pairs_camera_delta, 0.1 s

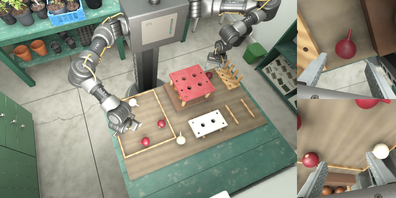R -78 120 999, 25 3 97, -86 -44 24, 68. L 429 -207 1200, 0 48 88, -98 -18 10, 69. Base. Camera 1068, 0 -48 -88

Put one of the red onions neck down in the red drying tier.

R: position x=-1 y=+0 z=+0 rotation rx=+0.0 ry=+0.0 rz=+0.0 | L: position x=+1 y=+7 z=+17 rotation rx=+0.0 ry=+0.3 rz=-0.3 grip=-1 | base forward=+0 left=+0 turn_left=+0.0
